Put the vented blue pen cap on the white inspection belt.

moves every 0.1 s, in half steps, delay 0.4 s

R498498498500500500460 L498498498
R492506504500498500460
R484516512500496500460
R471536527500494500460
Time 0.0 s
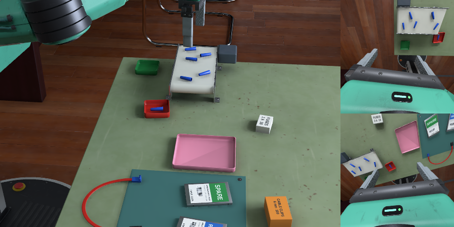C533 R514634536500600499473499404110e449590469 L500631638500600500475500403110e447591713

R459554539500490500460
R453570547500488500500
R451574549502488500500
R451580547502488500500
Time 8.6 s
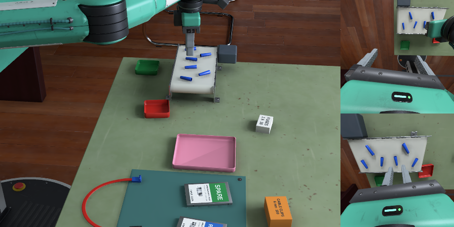C533 R513673595500600500503500400024e463614517 L500631638500600500475500403110e447591713

R496496498
hold
hold
hold
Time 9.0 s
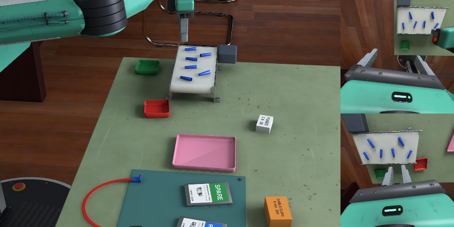C533 R509663592500600500503500400024e462607512 L500631638500600500475500403110e447591713

hold
hold
hold
hold
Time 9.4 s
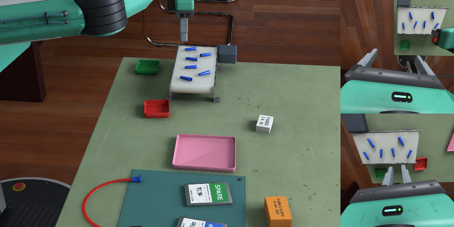C533 R509663593500600500503500400024e462607512 L500631638500600500475500403110e447591713

hold
hold
hold
hold
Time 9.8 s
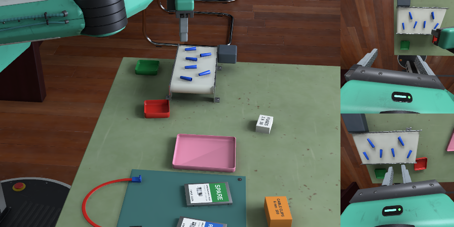C533 R509663593500600500503500400024e462607512 L500631638500600500475500403110e447591713

hold
hold
hold
hold
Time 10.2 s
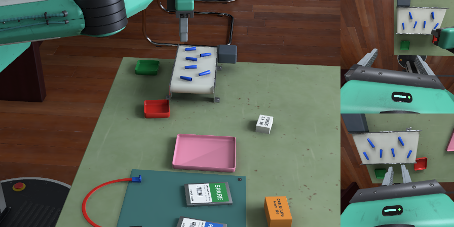C533 R509663593500600500503500400024e462607512 L500631638500600500475500403110e447591713

done
